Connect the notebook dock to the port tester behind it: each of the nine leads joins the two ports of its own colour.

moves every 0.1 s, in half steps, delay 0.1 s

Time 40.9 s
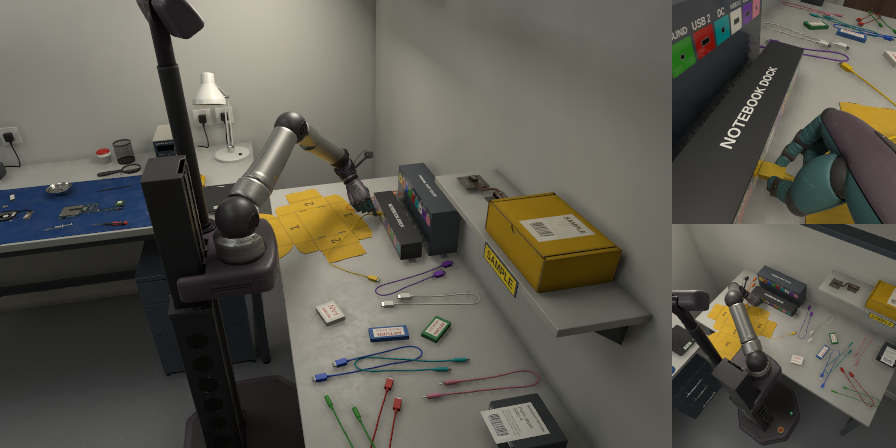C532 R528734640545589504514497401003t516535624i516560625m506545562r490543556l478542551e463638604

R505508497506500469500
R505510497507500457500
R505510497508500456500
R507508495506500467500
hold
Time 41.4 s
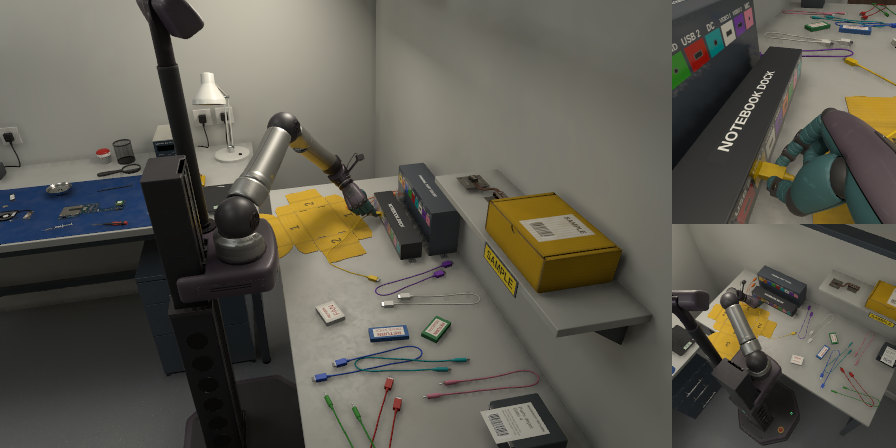C532 R528735640562578507513498401003t516535624i516560625m506545562r490543556l478542551e457639607

hold
hold
hold
R506502498e493506505
R501502497
R495502496t507531486
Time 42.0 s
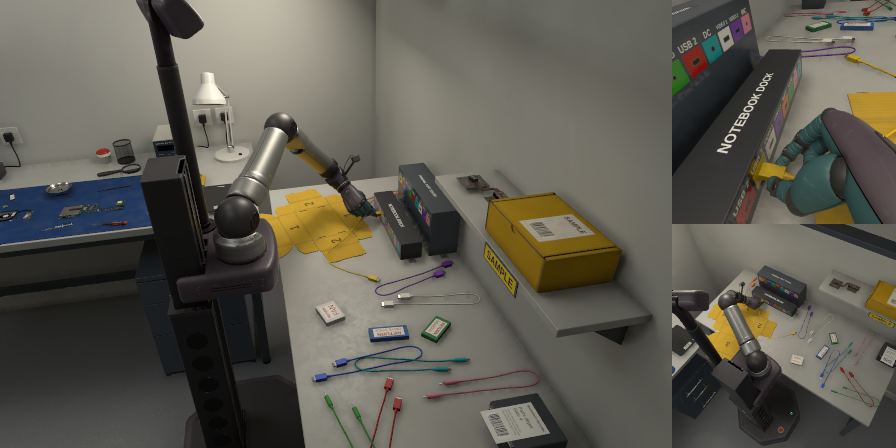C532 R528735640566574508513498401003t516535624i516560625m506545562r490543556l478542551e454640608

R492502496t505524490i505474488
Rt501509497i501491497
Rt499499500i500501500
Rt499497500i499503500
Rt500496500i500505500
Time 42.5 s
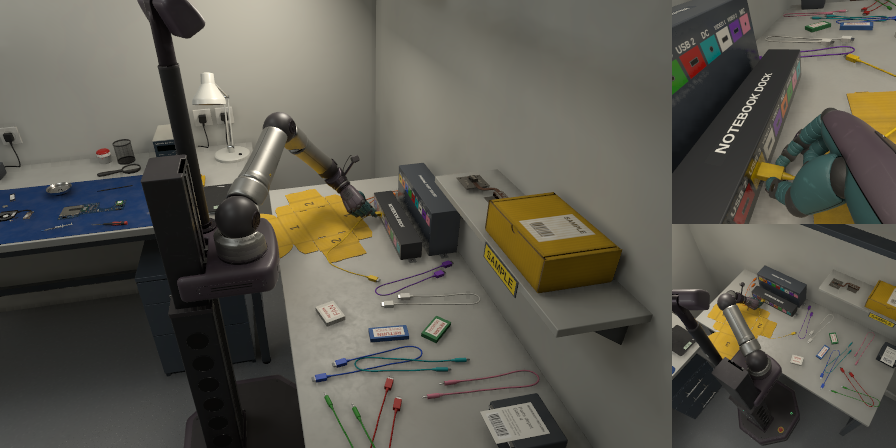C532 R527735640567574508513498401005t517533624i516560626m506545562r490543556l478542551e453639609

hold
Rt500498500i500502500m500500501r500500501
Rt499499500m500500502r500499502l500499501
Rm500499506r500498506l501498505
R496492498m500499504r500499504l500498504
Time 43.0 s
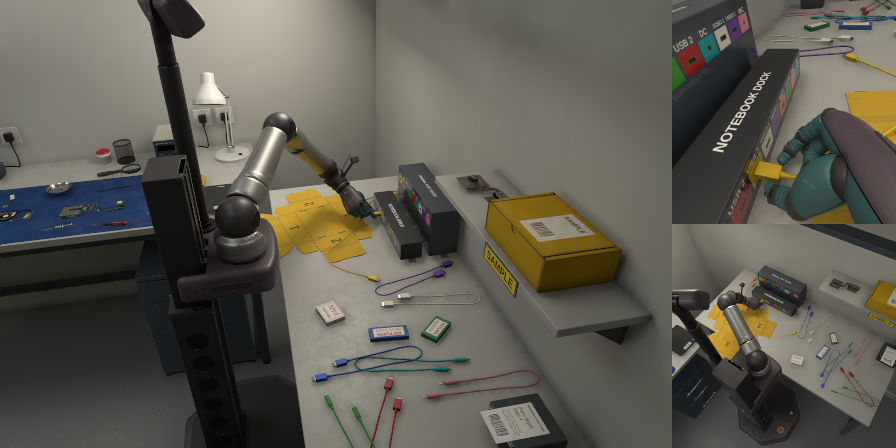C532 R527736639567574507513498401011t516529624i515565626m506545564r490543557l478541551e453639609

R493482497t499500500m500499507r500498506l501498506
R485470496501498502500m500500505r500499505
R474458494501498504500m500500505r500498503l501499504
R456454489501496509500r500500502
R442456486501494512500m500500502l500500501
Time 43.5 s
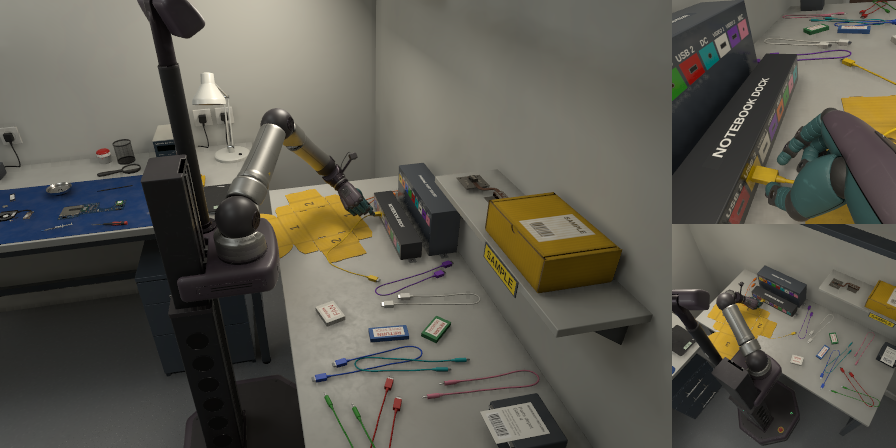C532 R525731639566575508514499401011t515529624i515565626m507543572r490540565l479539559e452636608

R442464486501494512500
R452474490r500500501
R470484492501498504500
hold
hold
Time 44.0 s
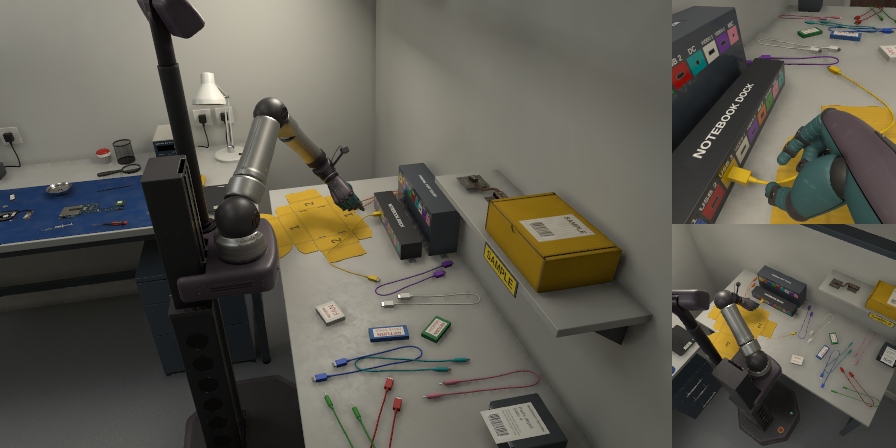C532 R515726637561579511517500401011t515529624i515565626m507543574r490540566l479539559e448626603

hold
R499498498
hold
R499498496
R504496488500498500500
R509496474t500499500i500501500e495490493
R520492452500496500500e499478484
R531490428500496500500t500497500i500503500e502466474
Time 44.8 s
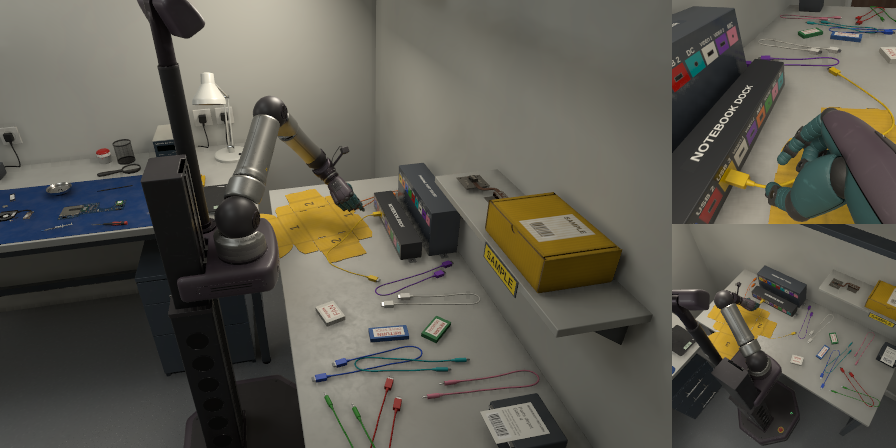C532 R516726635561579511518500402011t515528624i515565626m507543574r490540566l479539559e448625602

R543484403500494500500e510454464
R552484384500494500500e514448457
R557482374500492500500t500499500e516448453
R559482367500492500500e516452453
R562484368500492500500e517458454
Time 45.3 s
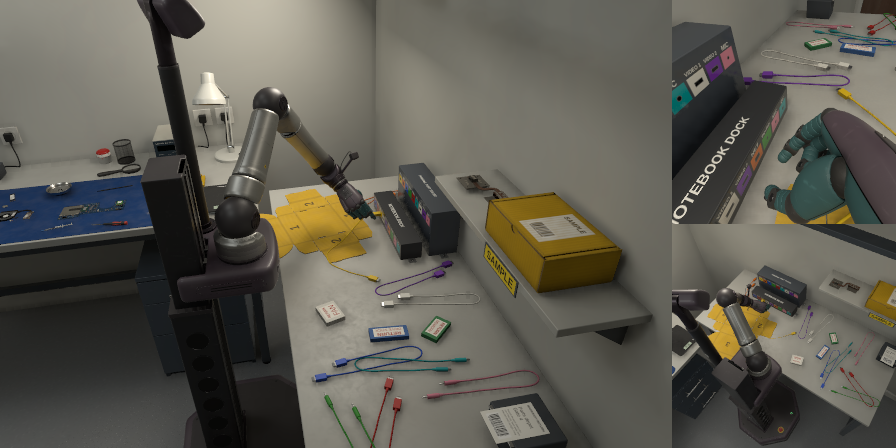C532 R525723616560579514522500402015t515526624i515568626m507543574r490540566l479539559e450616596

R565486368500492500500e519466458
R570490372500492500500e524474461
R575492373500492500500e529482468
R578494376500492500500e535490473
R582496379500492500500e539496478
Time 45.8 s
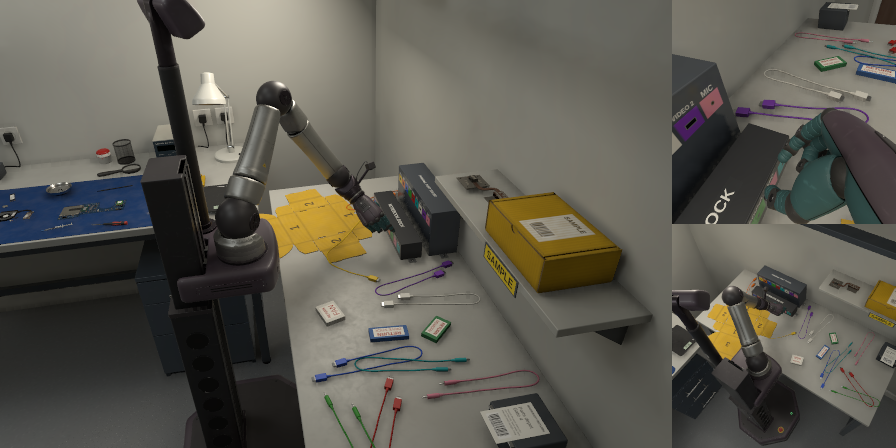C532 R539721592559579517528500404015t515525624i515568626m507543574r490540566l479539559e454610587

R583498380500490500500e542504481
R584498379500490500500e546510486
R585500383500490500500e549518490
R582502390500492500500e551526497
R578516412500492500500
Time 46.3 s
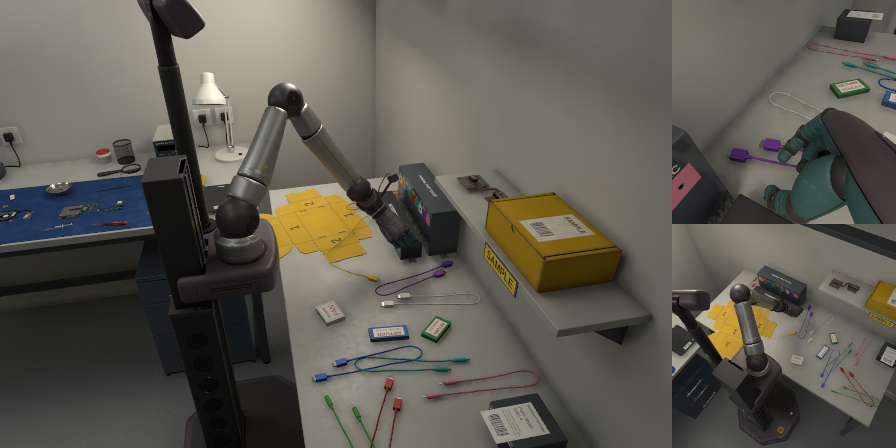C532 R556721569558579521534500406015t515525624i515568626m507543574r490540566l479539559e462610584

R570530440500492500500
R560544474500492500500
R547552502
R533548516500496500500
R521538520
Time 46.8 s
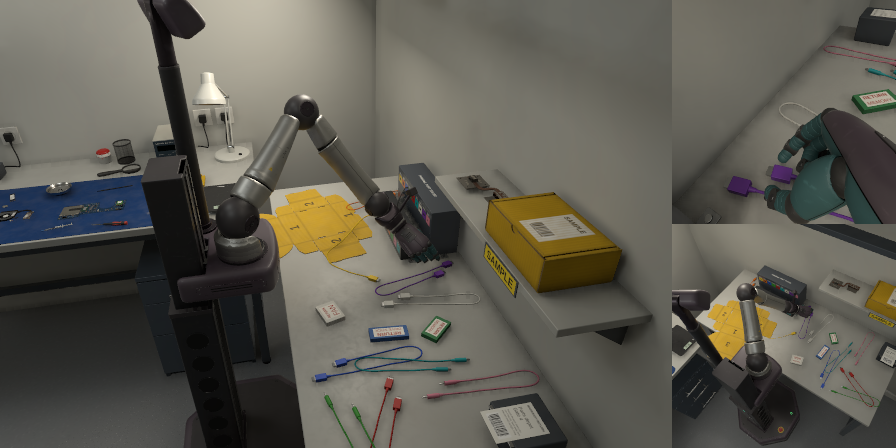C532 R569728561556579524539500408015t515525624i515568626m507543574r490540566l479539559e472619586

R511524512
hold
hold
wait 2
R507504503499498498500
R517510508
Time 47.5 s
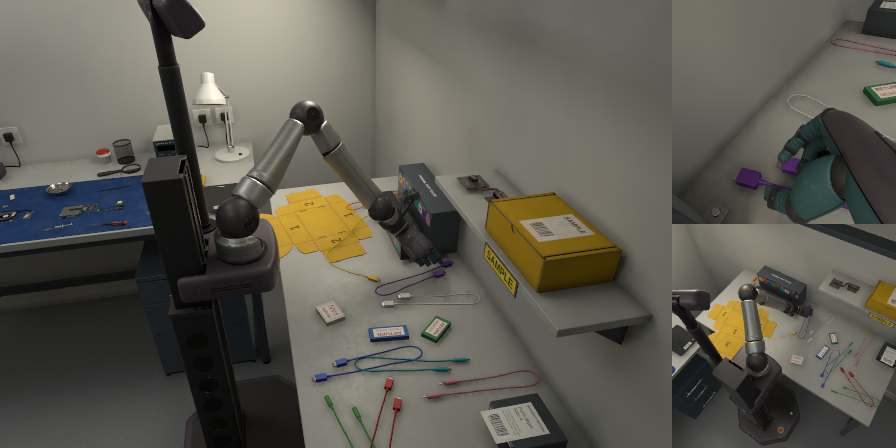C532 R571732563556579524539500408015t515525624i515568626m507543574r490540566l479539559e476624588

R533522513500496500500
R542530515
R536536514
R524536510502498499500
R511530505
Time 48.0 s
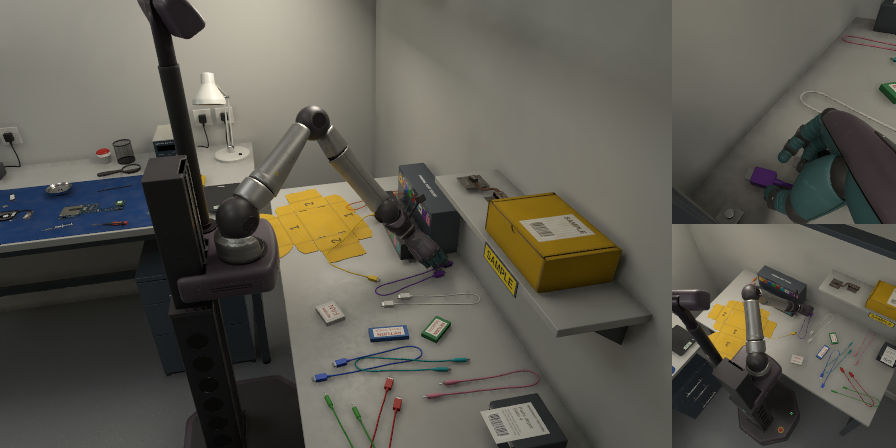C532 R577737566556579525541500409015t515525624i515568626m507543574r490540566l479539559e480629588

R504522502
R502512499
hold
hold
R498502497i499501500
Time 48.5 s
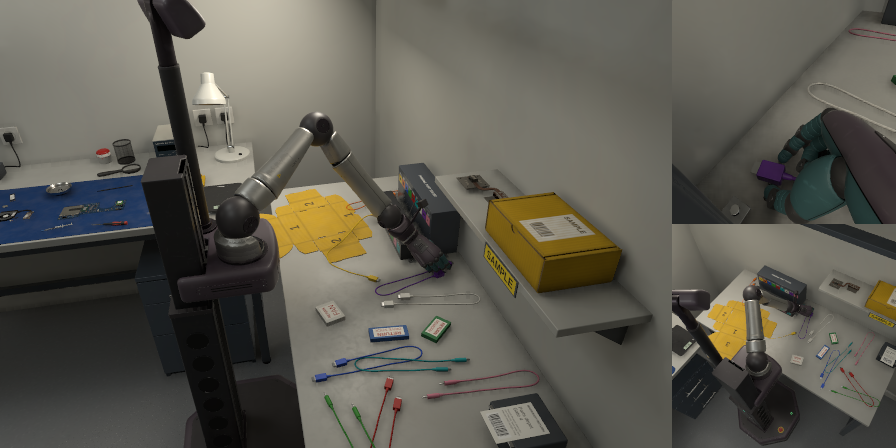C532 R579741567556579526542500409015t516525624i516568625m507543574r490540566l479539559e482633589

Rt499505500i499495500
Ri500495500
Ri500495500
Rt500504500i501494500
Rt499504500i500494500
Rt499502500i500498500
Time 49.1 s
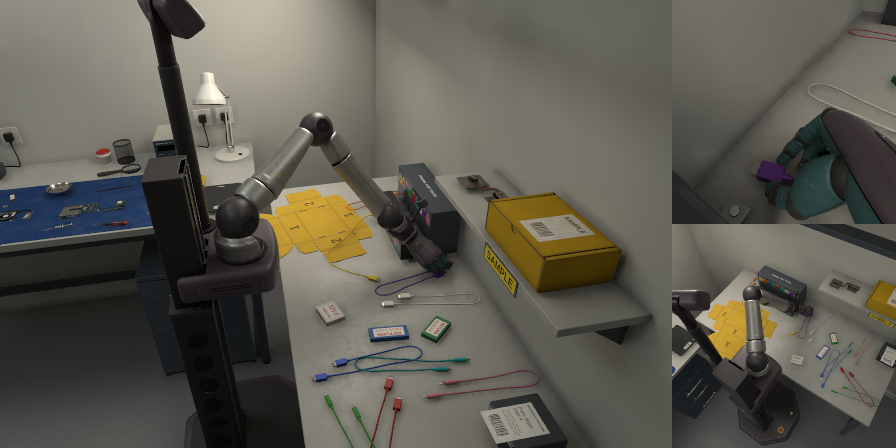C532 R579741567556579526541500409009t516529624i515563626m507543574r490540566l479539559e482634590

Rt500505498i501493497r500500499
Rt501512496i502488495m500500497r500500497l501501498
Rt501516495i503484494
R498496497t500516495i502485495m500500497r500500497l501500497
R498490497m500500497r500500497l500500497
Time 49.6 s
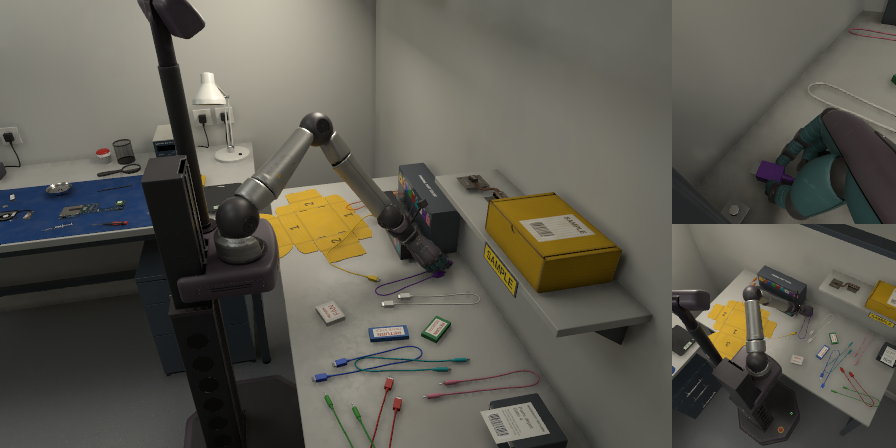C532 R579741567556579526542500409007t516531624i516560625m507543572r490540564l479539558e482634590

R498482497m500500497r500500497e495488496
R498476497t501510497i502490497m500500497r500500497l500500498
R499474498t501506498i501494498m500500497r500500497l500501498
R499476498m500500497l500501498
Rm500500497r500501498
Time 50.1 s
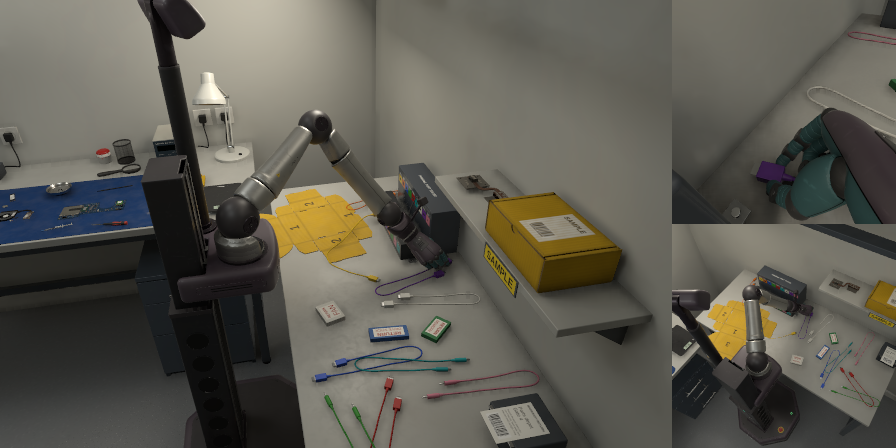C532 R579738567556579526542500409007t515531624i516561625m507544567r490540560l479540554e481631589

R498490497t500507499m500501498l500501499
hold
Rr499502499
R499498498
hold
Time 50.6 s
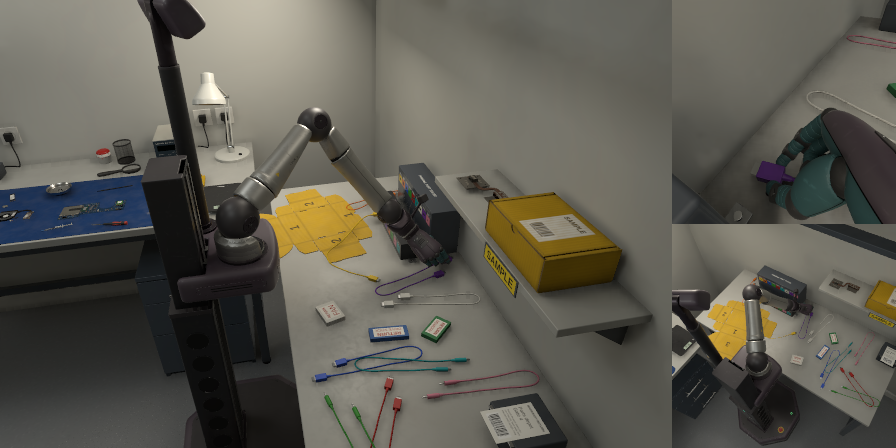C532 R579736567556579526541500409008t515530624i516561625m507545564r490542557l478541552e481629588

R499496498
R493488497
R485474496500502500500t501506498
R470452492i501494499m500500501r500500501
R456428489500504500500
R441402485500506500500
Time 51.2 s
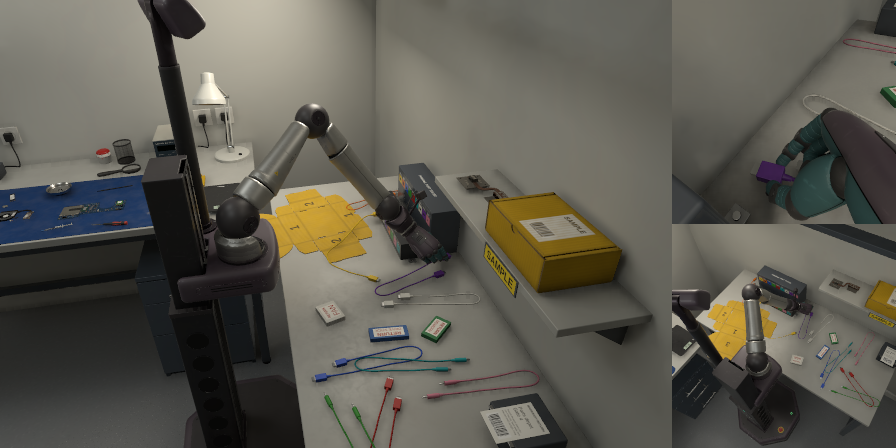C532 R576732566556579525541500409008t516530624i516561626m507545565r490542558l478541552e479626586

R431384484500508500500e430390441
R425374483500508500500e421386428
R421374484500508500500t501506499i501493498e413390419
R417382489501508502500t501508498i501491497m500500499r500500499e411402416
R411396501501510502500t501509498i501490497l500500499e410416419
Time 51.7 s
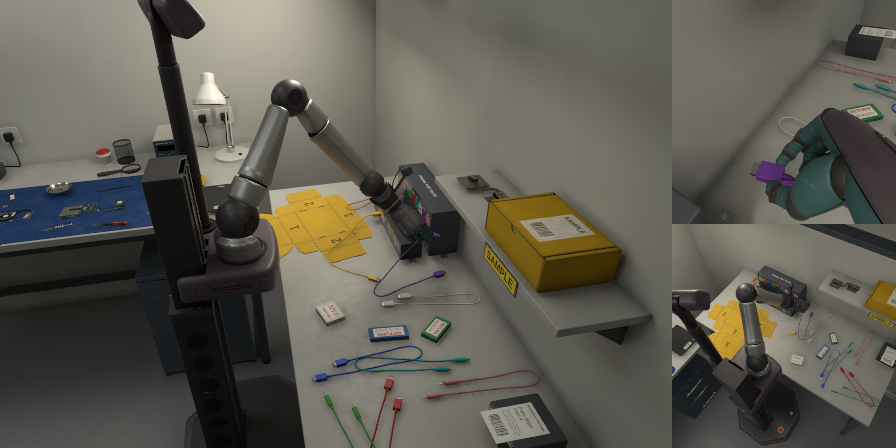C532 R563709564558579522536500407008t516530624i516561626m507544565r490542558l478541552e466606575

R403420521t500511497i501489496m500500498r500501498e414436435
R393444539498508501500t501512496i502489496
R384468558498508501500t501513496i502488496
R378484569498510501500
R375496576500510500500t501512497
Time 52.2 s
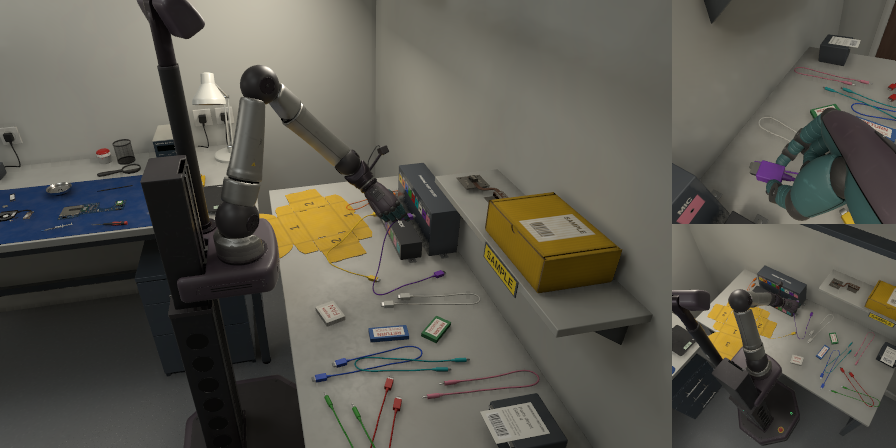C532 R544696569558579519531500405007t516531624i516561625m507544563r490543556l478541551e449592563

R378504581500510500500
R394520585500508500500
R412536592500508500500
R440560597500508500500e501542587
R464580603500508500500
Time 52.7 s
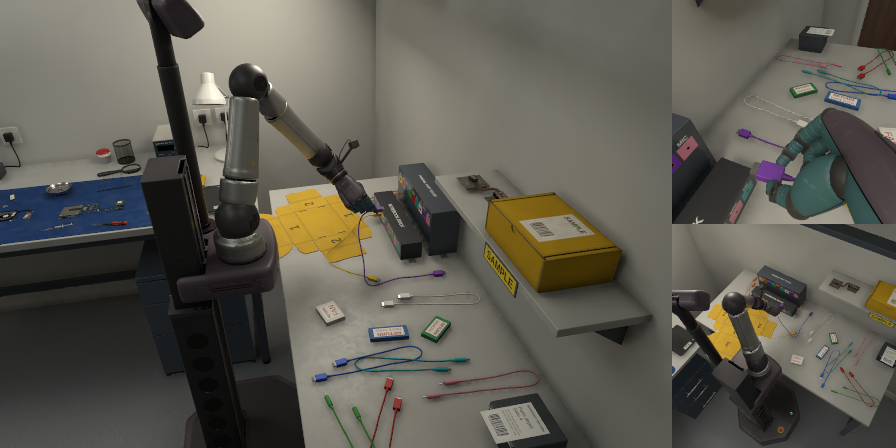C532 R523699586559579515525500403007t516531624i516561625m507544563r490543556l478541551e442592564

R481594603501510502500t501508498i501492498l500501499
R490602606501510502500t501505499i501495499l501500500
R495604603501508502500m500500501r500499501l501500501
R499604600501508502500m500500502r500499502l501499502
R508596589i500493498e525598590
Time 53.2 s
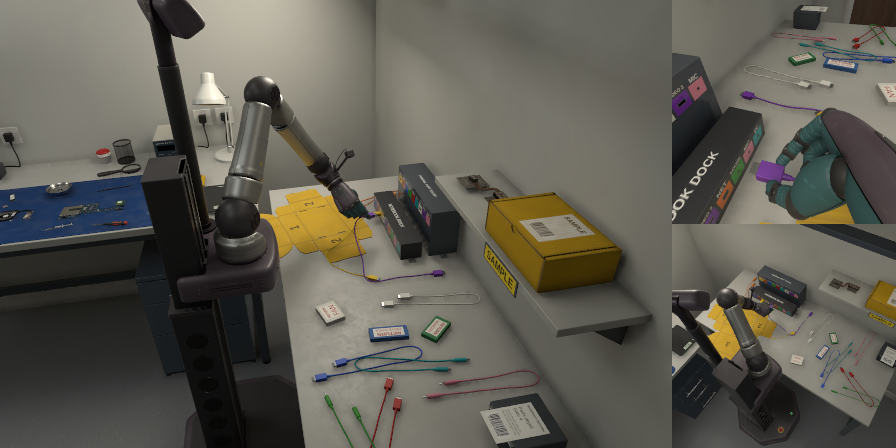C532 R519717606560579511519500402008t516531624i516562626m507544563r490543557l478541552e446606586

R517586574502504499500t500505499i500494498
R528570551500502500500i501493498
R533554533t500507498i501492498
R531536517t501506499i501495499
R525524507
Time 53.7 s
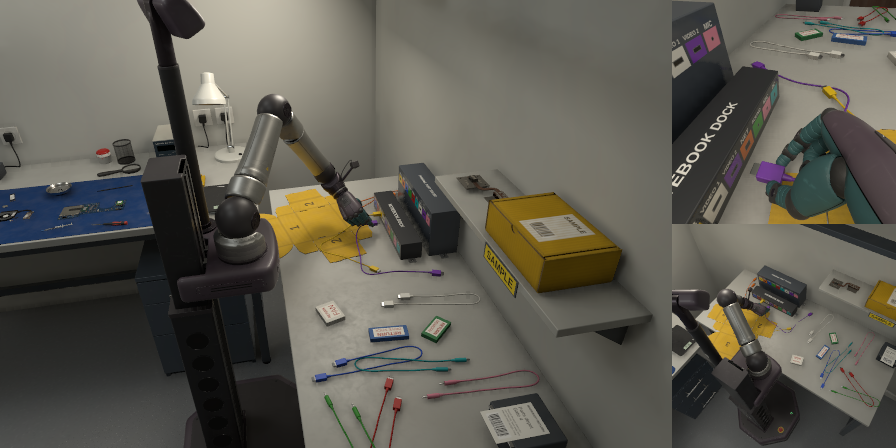C532 R524733619560580509516499401008t515530624i515561626m507544565r490542558l479541553e452623600

R514512503502500499500m499500501
hold
hold
hold
R504498499500502500500
R509498499500504500500
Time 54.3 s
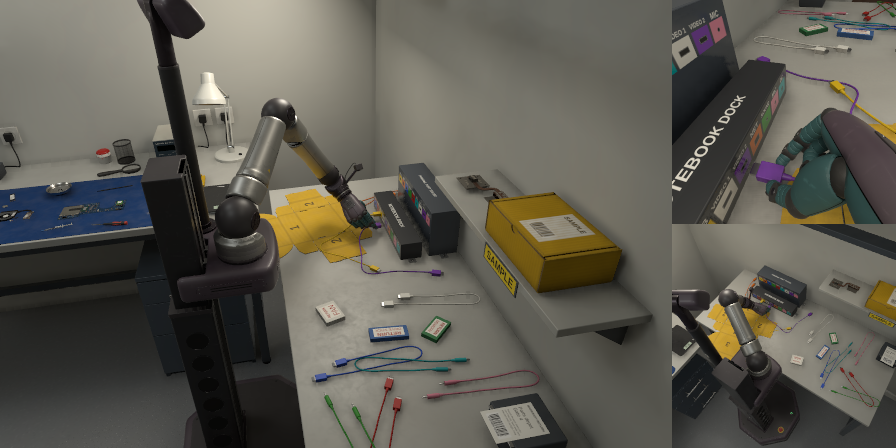C532 R526735620560579510516500401008t516531624i516562626m506544566r490542558l479541553e454626601

R513498501
R513498501500504500500
R511498502
R510498500
hold
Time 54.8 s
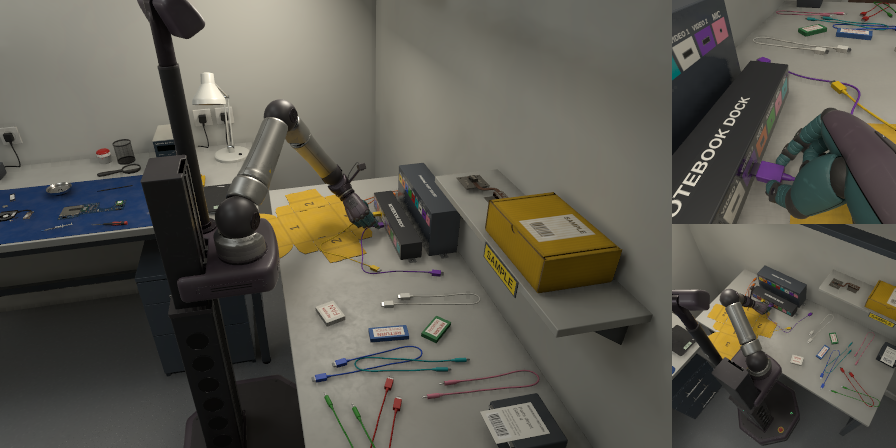C532 R529735620560579508514500401008t516531624i516562626m506544566r490542558l479541553e456627602

hold
Ri501493498
Rt502507498i501492498
Rt502508497i501491497m500500499r500500499l500500499
Rt502510497i501490497m500500498r500501498l500501499
Rt502514496i502485495
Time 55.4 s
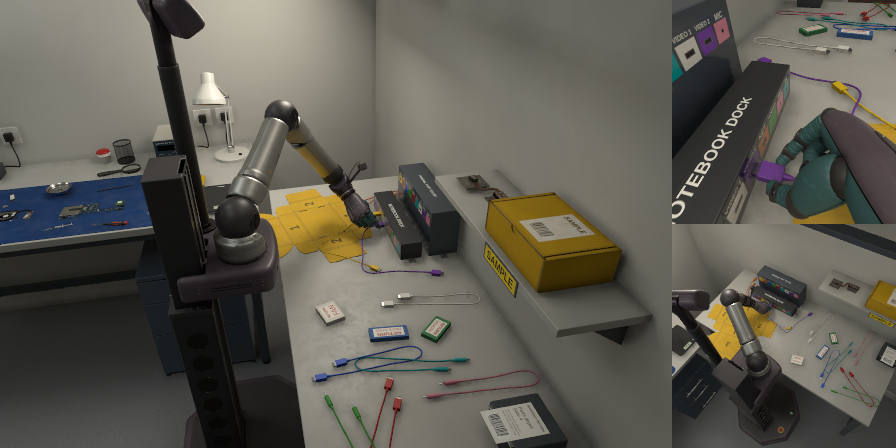C532 R529735621560580508514500401007t515531624i516562626m506544565r490542558l478541553e456628602

Rt503524491i504476490r499500500
Rt504531487i506469485
R502498499500502500500i504468484r500500499
R504498502t505530487i501467483m500501499
R504500502499502498500t506528489i504470486l500500499
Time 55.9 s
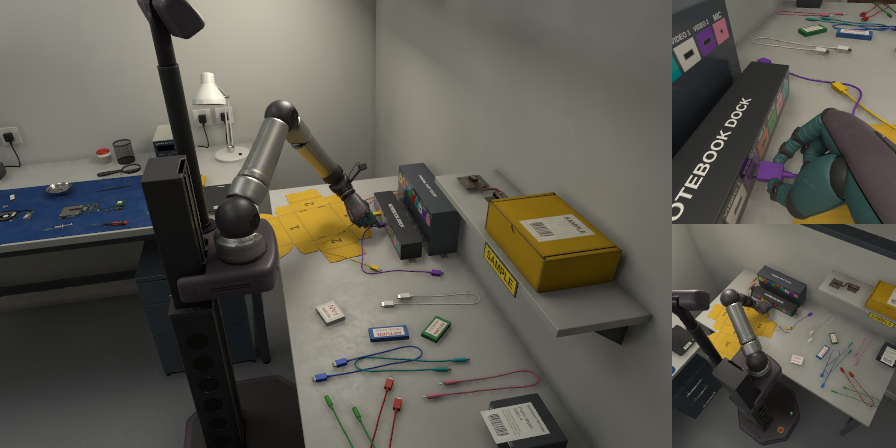C532 R529735620560579508513500401005t514533624i518561626m506544564r489543557l478542552e456628602

R504500499499502496500t507530487i506469485
R506502501500504493500t507531486i507468484
R507502500503504491500
R506504501504504488500
R507504500504502485500
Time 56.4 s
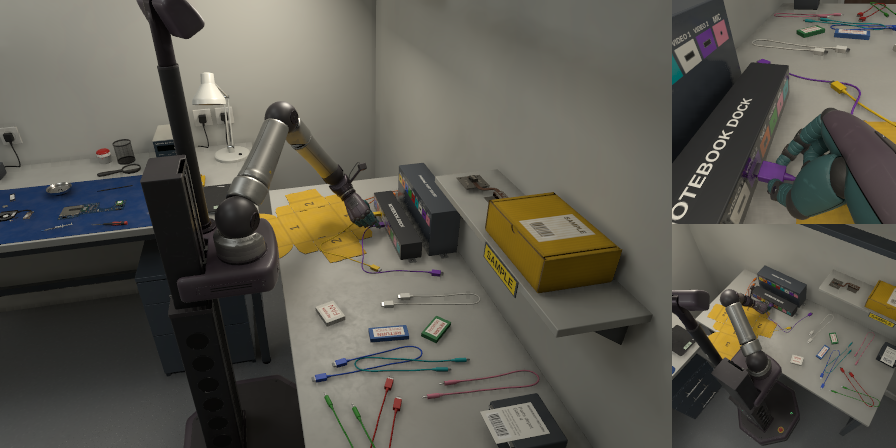C532 R530735621562578506511499401006t515533624i515561625m506545563r490543556l478542551e456629603

R504506499503502486500
R506504498503502486500
hold
hold
hold
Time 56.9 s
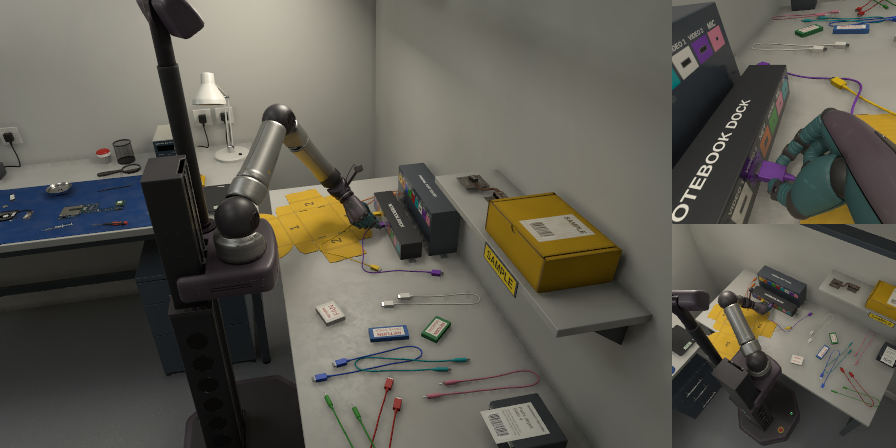C532 R530736621569572507510500400006t515533624i515561625m506545563r490543556l478542551e454632605

hold
R509496499500500510500
R512492499496500522500
R514488500495500532500
R514488500493500536500e544484472
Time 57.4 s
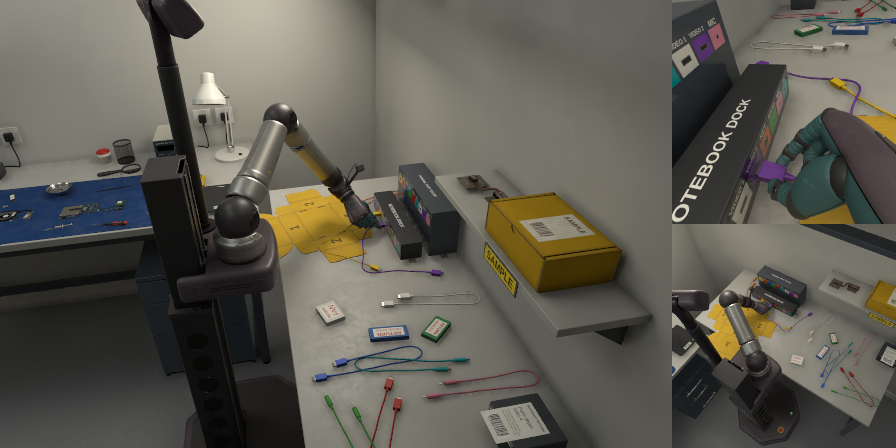C532 R530736621565576506510500400005t515533624i515561625m506545563r490543556l478542551e455631604

R516488501494500538500
R516488501493500536500
R514492500496500527500
hold
R509498499
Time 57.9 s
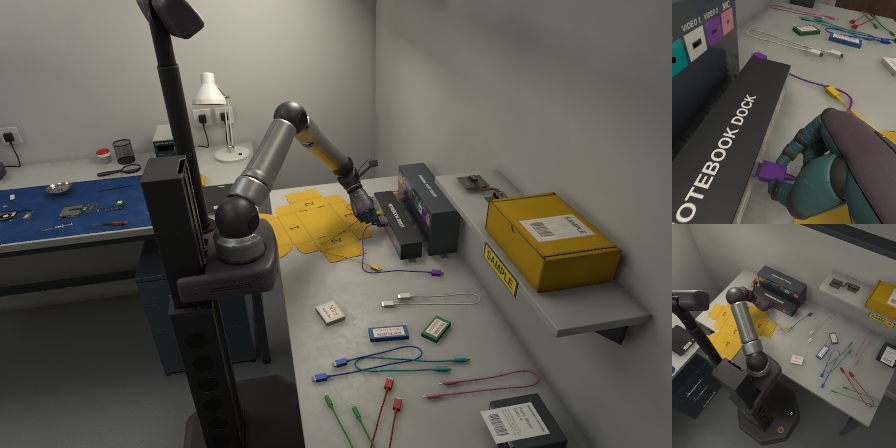C532 R531734621546589502510498400005t514533624i515561625m506545563r490543556l478542551e463628599

hold
hold
R506504498502500489500t508531486
R503508498504500478500
R501510497506498467500
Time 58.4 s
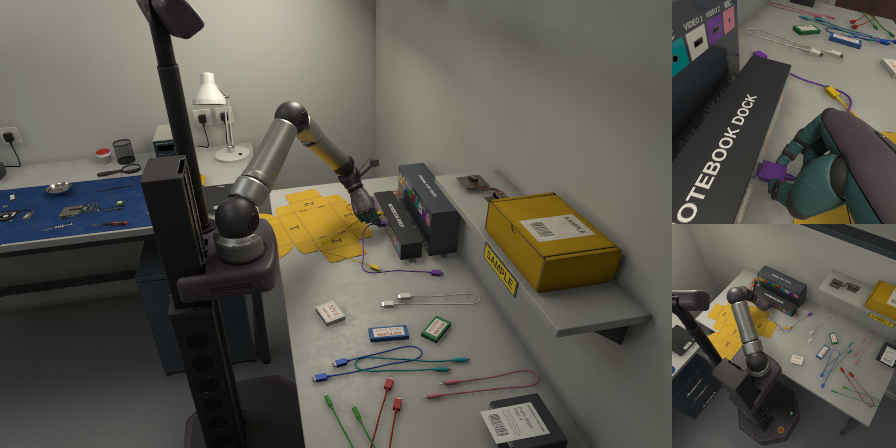C532 R531734621546589503510498400005t514533624i515561625m506545563r490543556l478542551e464628598

R502512496506498462500
R502512496507500461500
R503512498508500463500
R506508498507500471500e463524528
R506504498
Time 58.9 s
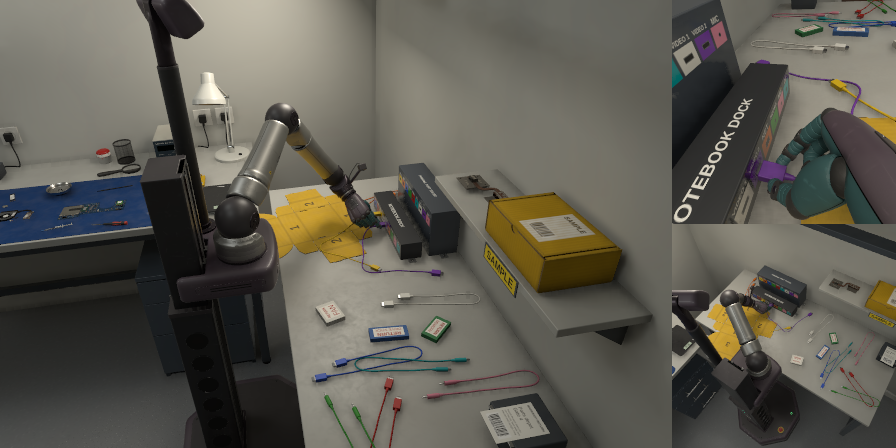C532 R530736621566575506510500400005t515533624i515561625m506545563r490543556l478542551e456630603

hold
hold
hold
R511498498498500511500
R513494498496500522500
R516490499494500533500
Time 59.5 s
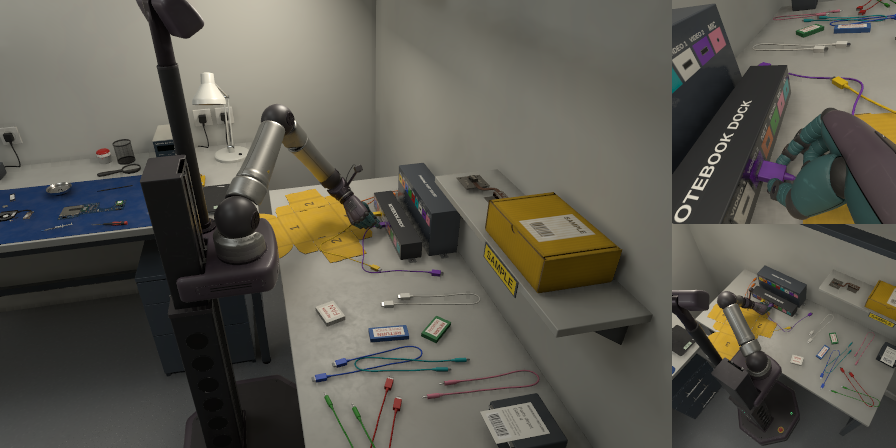C532 R530736621569572507510500401006t515533624i515561625m506545563r490543556l478542551e453632605

R516488499493500536500
R517488500494500538500
R516490499495500535500
R514492500496500527500
hold
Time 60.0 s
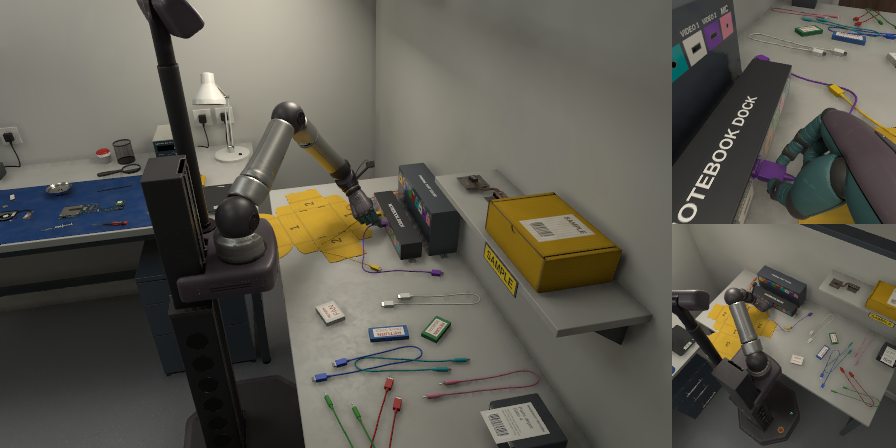C532 R531734621551586504510498401006t515533624i515561625m506545563r490543556l478542551e462628599

hold
hold
Rt509531486
hold
R506500498501500497500
R506502498503500483500
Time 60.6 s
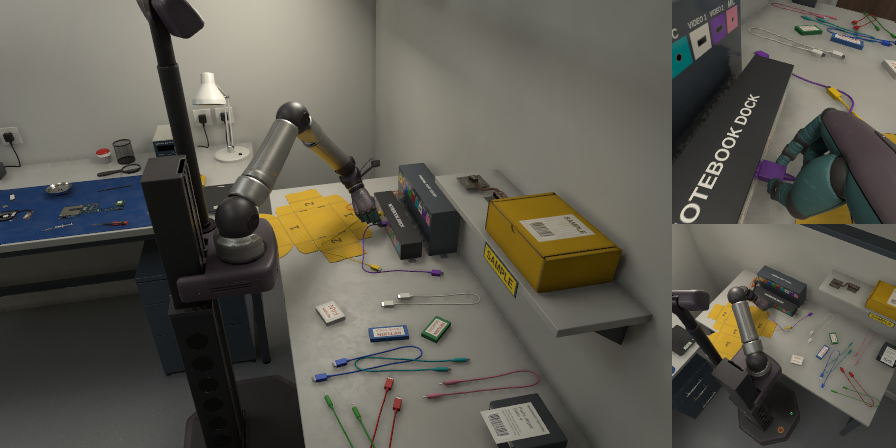C532 R532734621544590503510498401006t515533624i515561625m506545563r490543556l478542551e465628598

R503508498506500469500e462514526
R503510498508500458500e449520535
R503512498508500458500e447524536
R506508498507500468500
hold
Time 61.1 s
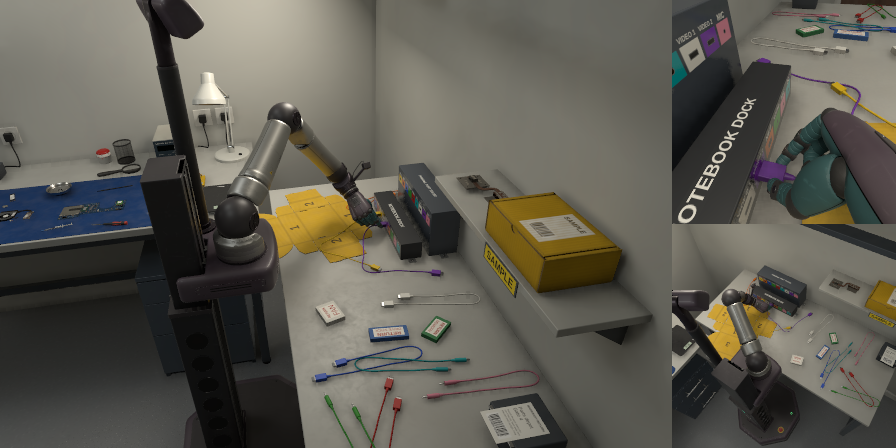C532 R531735621561579505510499401005t515533624i515561625m506545563r490543556l478542551e459630602

hold
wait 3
R506502498
R501502497
R496502498
R492502496t507524491i505475490
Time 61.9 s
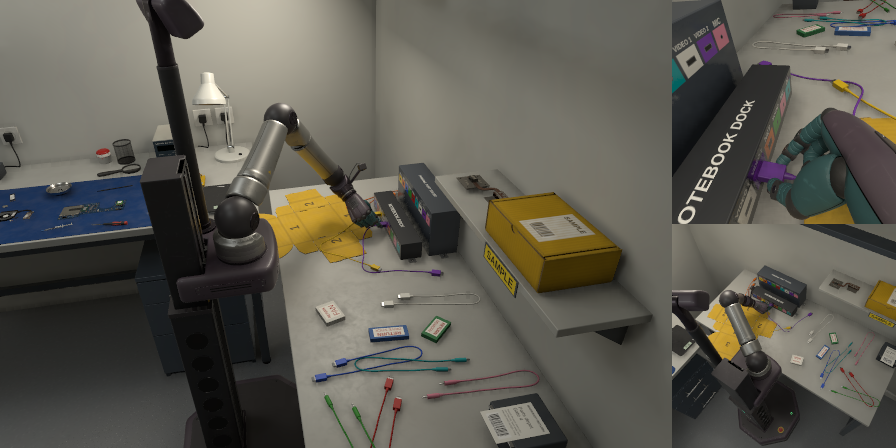C532 R531735621565575507510500401005t515533624i515561625m506545563r490543556l478542551e455631604

Rt502508498i501491498
R493502497t499499500i500501500
Rt499497500i500503500
Rt500496499i500504499
hold
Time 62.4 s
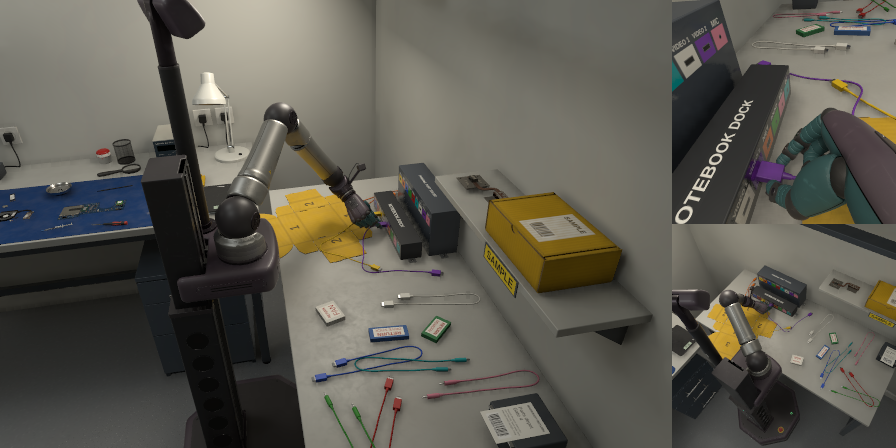C532 R531736621565575507510500401009t516530624i515563626m506545563r490543556l478542551e455630604

Rt500498500
Rm500501503r500498503l500499501
Rm500499506r500498506l501498505
R498492497m500497506r500499504l501499504
R495482496m500499506r500500503l500500504
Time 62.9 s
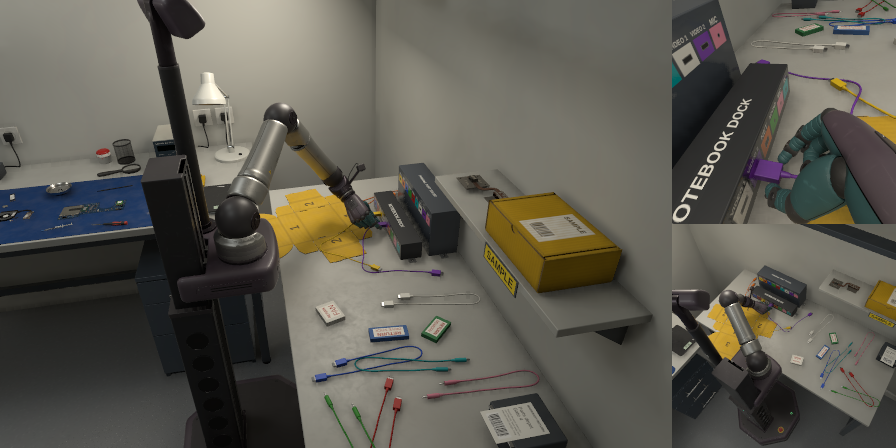C532 R530736621565575507510500401014t515527624i515566625m506545565r490541559l478541552e455630604

R487468495498498501500m500501504r500500502l501499504
R474458494499496503500m500501504
R456454489499492506500r500500502l501499503
R442458486500490507500m500500502r500500502
R442466486498490508500m500500502r500500502e466450475
